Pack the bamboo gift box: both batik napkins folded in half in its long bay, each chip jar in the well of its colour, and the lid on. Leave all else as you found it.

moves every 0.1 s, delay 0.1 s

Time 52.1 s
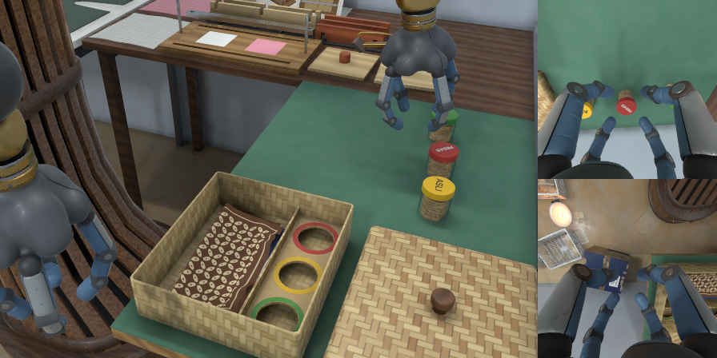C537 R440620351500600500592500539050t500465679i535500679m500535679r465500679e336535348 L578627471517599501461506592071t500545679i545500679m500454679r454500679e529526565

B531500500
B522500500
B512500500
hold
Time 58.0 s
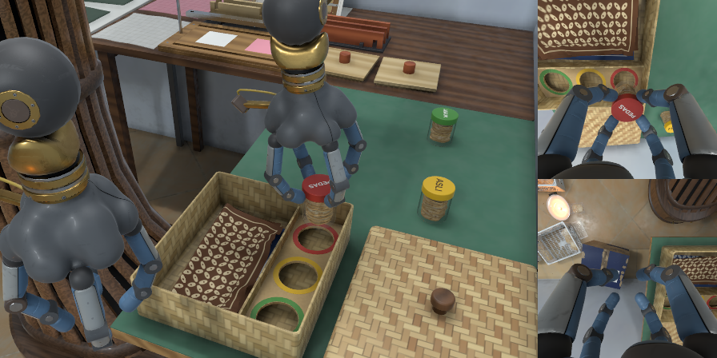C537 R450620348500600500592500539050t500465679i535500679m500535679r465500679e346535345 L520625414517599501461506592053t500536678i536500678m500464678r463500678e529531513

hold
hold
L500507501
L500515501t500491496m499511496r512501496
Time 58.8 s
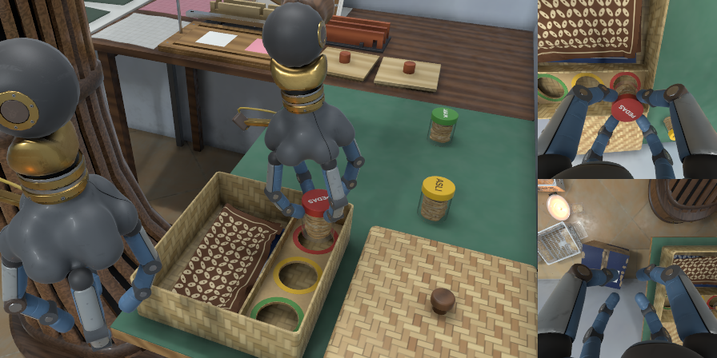C537 R449620348500600500592500539050t500465679i535500679m500535679r465500679e346535345 L520634413517599501461506592053t500536678i536500678m500463678r463500678e527534512

L500512501
L499513502
L499512502
L500511501
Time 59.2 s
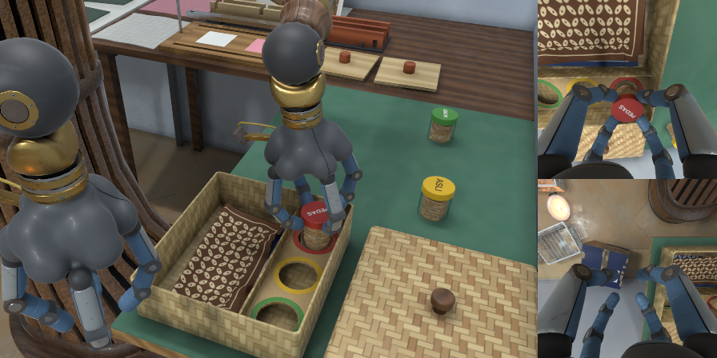C537 R449620348500600500592500539050t500465679i535500679m500535679r465500679e346535345 L520641414517599501461506592053t500536678i536500678m500463678r463500678e525539511

L500506501
hold
hold
Lt500494497i490500496m500509497r509500496
L499499501t500498499i497500499m500503499r503500499
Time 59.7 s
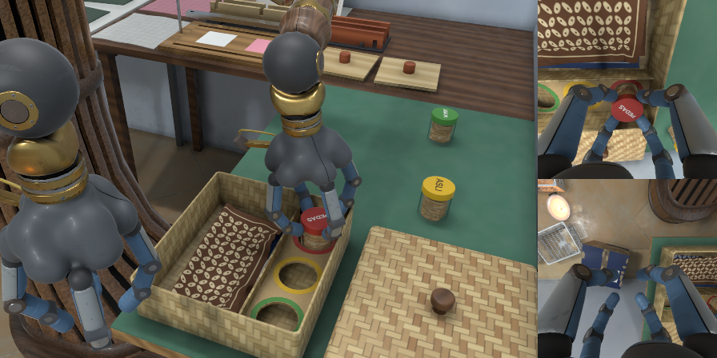C537 R449620348500600500592500539050t500465679i535500679m500535679r465500679e346535345 L520643413517599501461506592053t500536678i536500678m500463678r463500678e525540511

Lt500501500i501500500m500499500r499500500
Lt500501500i501500500m500499500r499500500
L499499501t500502500i502500500m500498500r498500500
Lt500502500i502500500m500498500r498500500
Lt500502500i502500500m500498500r498500500
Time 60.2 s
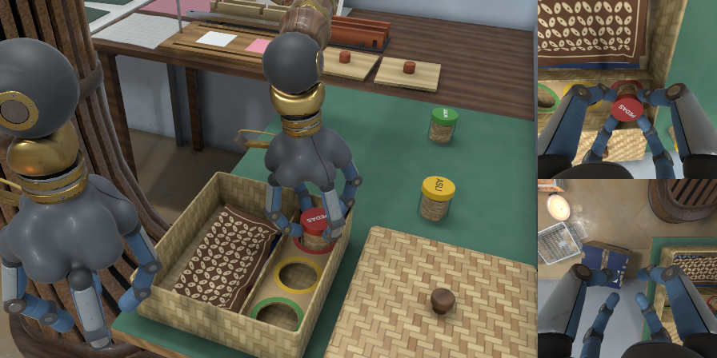C537 R449620348500600500592500539050t500465679i535500679m500535679r465500679e346535345 L520643413517599501461506592057t500538678i538500678m500461678r461500678e525540511

Lt500502500i502500500
Lt500502500i502500500m500498500r498500500
Lt500502500i502500500
L499497501t500502501m500498501
L499488501r499500501e501493495
L500477501e505485498
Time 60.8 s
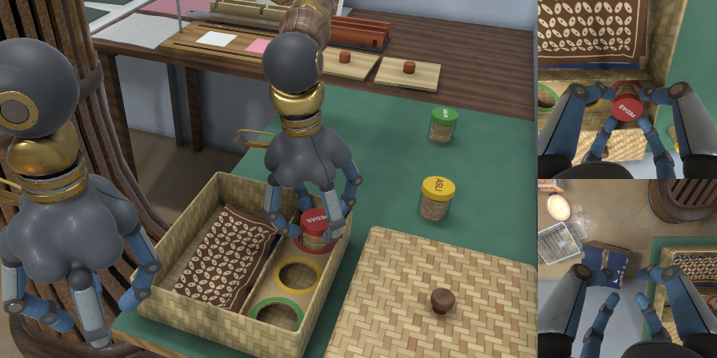C537 R449620348500600500592500539050t500465679i535500679m500535679r465500679e346535345 L520642413517599501461506592064t500542678i542500678m500458678r458500678e525540511

L500465502
L503460505t500502500i503500501m500498500r497500500
L514467517t500503500i504500501m500497500
L525479531499500500500e516489532
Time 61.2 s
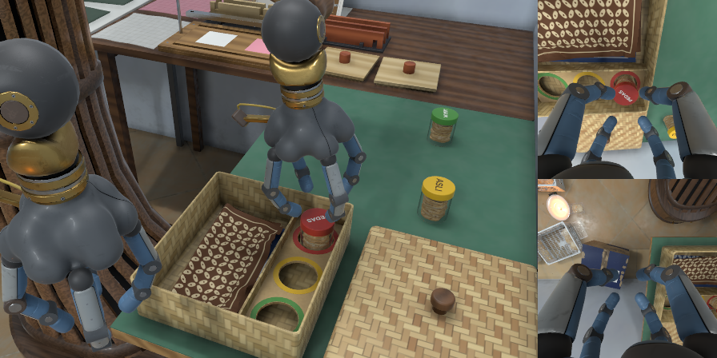C537 R449620348500600500592500539050t500465679i535500679m500535679r465500679e346535345 L521627414518598500462507592068t500544679i543500679m500456679r456500679e530531516

L533490539498500501500i502500500e517492541
L535497542e514495543
L534501542499500501500e511497543
L534500540498500501500e509497542
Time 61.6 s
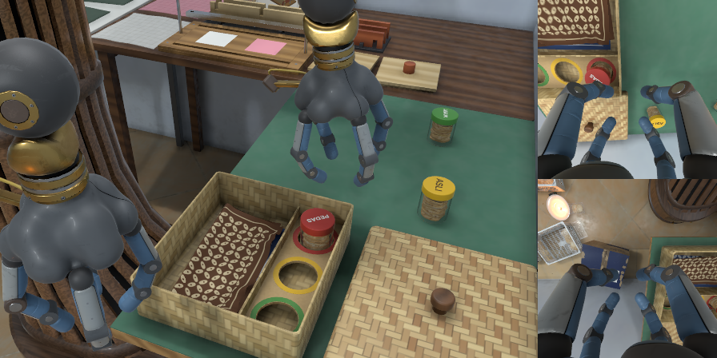C537 R450620348500600500592500539050t500465679i535500679m500535679r465500679e346535345 L533624429517599498462508592072t500546679i546500679m500454679r454500679e535529531

L534500541
L534501541499500501500
L534501541e502498540
L534500541498500501500e501497538
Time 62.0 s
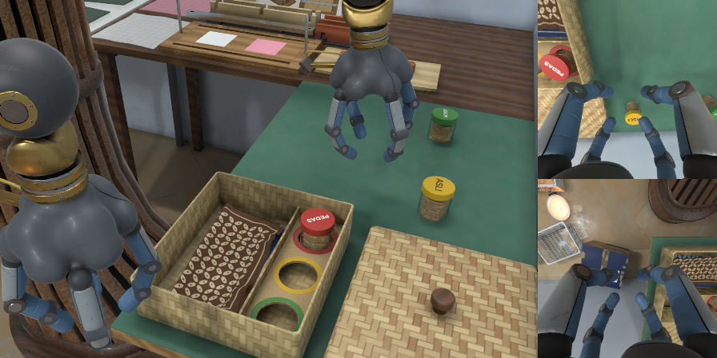C537 R449620348500600500592500539050t500465679i535500679m500535679r465500679e346535345 L548624446516599496462510592072t500546679i546500679m500454679r454500679e538528551

L535500541e500496537
L534501541498500500500e498499535
L534500541e497498533
L534500541499500501500e496498531
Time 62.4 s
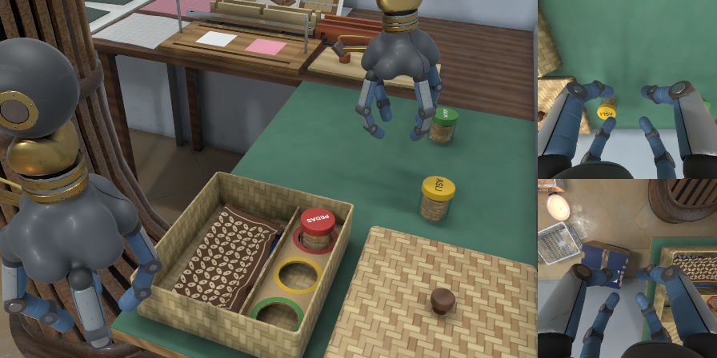C537 R450620348500600500592500539050t500465679i535500679m500535679r465500679e346535345 L565625466515599493462512592072t500546679i546500679m500454679r454500679e538526572

L534500541498500501500e495499529
L534500541e494499528
L534501541498500500500e494499525
L534501541e494501522
